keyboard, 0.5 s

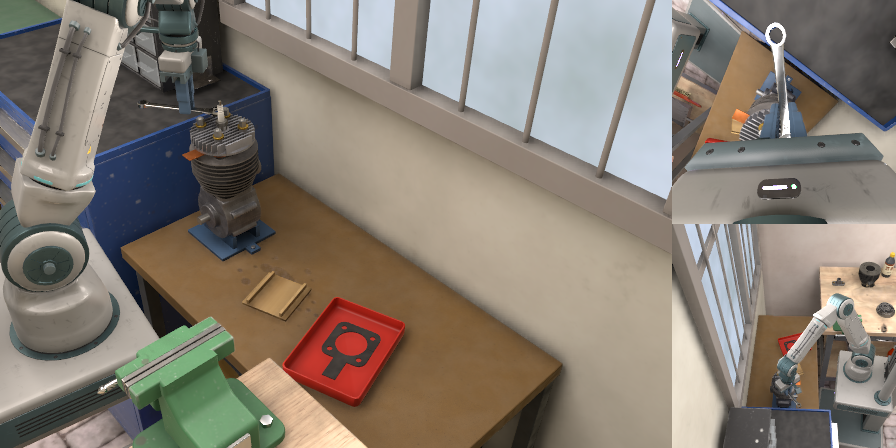R -276 663 1217, -1 100 0, 15 0 99, 13. Base. Camera 943, 1 61 79, 100 -2 0

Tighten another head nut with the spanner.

> d11 f2 w2 x13
